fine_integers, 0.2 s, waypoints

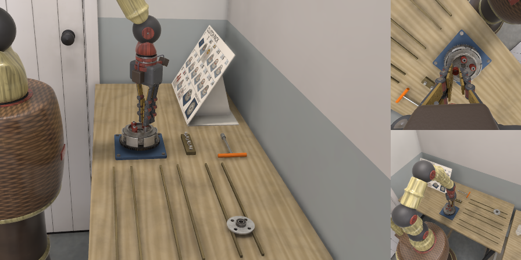R 450 50 935, 0 0 -100, -78 63 0, 15. Base. Camera 469 -1273 1544, 10 89 -44, 100 -8 6
45046,5023,93533,13517,-28357,-85,1457,0,0,0

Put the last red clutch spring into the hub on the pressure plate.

45040,5028,93086,13524,-28367,-76,1137,7,-12,-1
